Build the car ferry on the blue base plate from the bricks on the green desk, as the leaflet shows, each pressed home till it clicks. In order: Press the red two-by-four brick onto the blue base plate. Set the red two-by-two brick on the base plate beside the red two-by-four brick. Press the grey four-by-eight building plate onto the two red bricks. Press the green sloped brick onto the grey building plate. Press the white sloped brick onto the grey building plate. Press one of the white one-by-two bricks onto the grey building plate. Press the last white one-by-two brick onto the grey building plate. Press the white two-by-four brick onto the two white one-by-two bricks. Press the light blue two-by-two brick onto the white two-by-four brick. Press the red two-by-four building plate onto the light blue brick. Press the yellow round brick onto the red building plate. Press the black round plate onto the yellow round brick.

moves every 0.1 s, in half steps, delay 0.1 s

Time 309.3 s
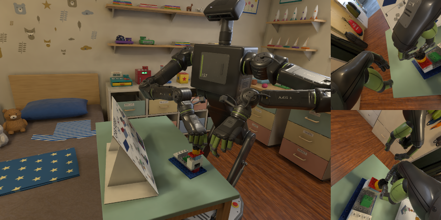C520 R535607431499600500551500414003t518534606i518561608m506543574r490541566l478539560e480568513 L555598412500600500582500557031t515476624i523431625m507430626r490460566l478461559e649541408

Rt500497500i500498500m500500501r500500501l501500500
Rt500500499i500498499m500500501
Rt501510496i502492496m500500498r500500499l500501499
Rt500503501i500501501m500501500r500499500l500501500
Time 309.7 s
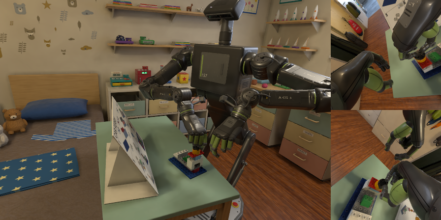C520 R535607431499600500551500414000t518536604i519555606m506543573r490541566l479539559e480568513 L555598412500600500582500557031t515476624i523431625m507430626r490460566l478461559e649541408

R501500502t500504499i500497499m500501500r500500499l500500499
R501508504t499497503i498505503m500500502r500500501l500499501
R502516506m500500501
R501518504
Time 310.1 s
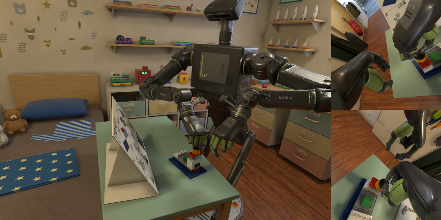C520 R536608431500600500551500414000t518537606i519556606m506543574r490540566l479539559e480568513 L555598412500600500582500557031t515476624i523431625m507430626r490460566l478461559e649541408

R499518504
R497522505t500498501i499504502
R499526504
R499526504t500498502i499505504
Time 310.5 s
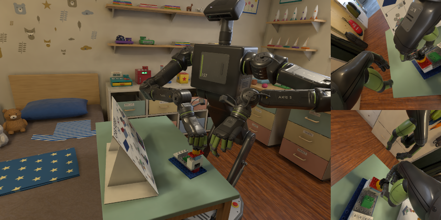C520 R536609431500600499551499414000t518536604i519556605m506544574r490540566l479539560e481569514 L555598412500600500582500557031t515476624i523431625m507430626r490460566l478461559e649541408

R499522504t500498503
R500514506i499505504
R500504506t500502501i500501502m500500499r500500499l500501499
R499494504t500505499i500498500m500500497r500500497l501500497
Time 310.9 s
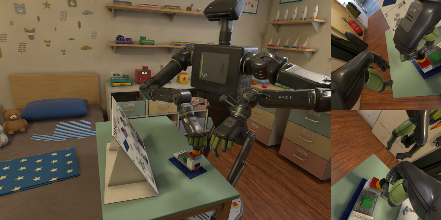C520 R536609431500600499551499414000t518537605i519557605m506544574r490540566l479539560e481569514 L555598412500600500582500557031t515476624i523431625m507430626r490460566l478461559e649541408

R497480505t500505498i500496499m500500498r500500498l501500498
R480462504500500500500t500500499i500501500
R463450501t500490503i499509502m500500501r500500501l500500501
R450448488t499486503i498514502m500500502r500500502l500500502
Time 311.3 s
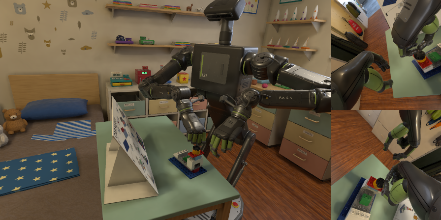C520 R532602431500600500551500414000t518537605i519558606m506544572r490540564l479539558e478565514 L555598412500600500582500557031t515476624i523431625m507430626r490460566l478461559e649541408

R449450478t499488502i498511502
R468466485t499493501
R491486497t500497500
Ri500501500
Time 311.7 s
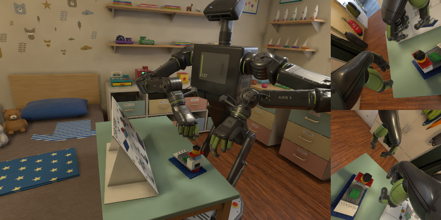C520 R525595428500600500551500414016t517525607i517569608m506544574r490540566l479539559e476561513 L555598412500600500582500557031t515476624i523431625m507430626r490460566l478461559e649541408

hold
Rt500499500
hold
hold
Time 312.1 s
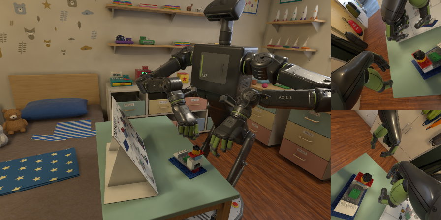C520 R525595428500600500551500414017t517524606i517570608m506544574r490540566l479539559e476561513 L555598412500600500582500557031t515476624i523431625m507430626r490460566l478461559e649541408

hold
hold
hold
hold
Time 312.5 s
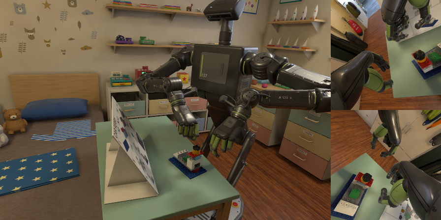C520 R525595428500600500551500414018t517524607i517570608m506544574r490540566l479539559e476561513 L555598412500600500582500557031t515476624i523431625m507430626r490460566l478461559e649541408

done
